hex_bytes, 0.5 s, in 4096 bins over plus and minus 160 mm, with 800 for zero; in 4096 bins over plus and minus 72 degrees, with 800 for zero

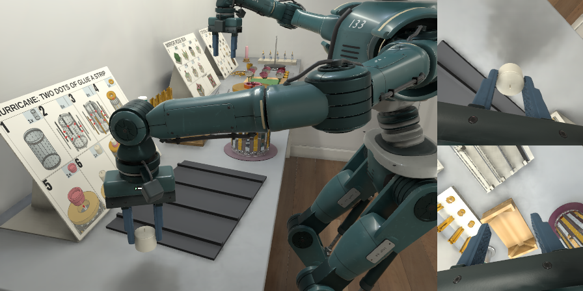R 21 201 1287, -1 100 0, 86 1 -51, 60. L -129 393 513, 0 100 0, -98 0 -21, 36. Base. Camera 459, 0 40 92, 100 0 0

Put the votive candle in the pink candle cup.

800800800800800800758489554618800800800BE5800800800
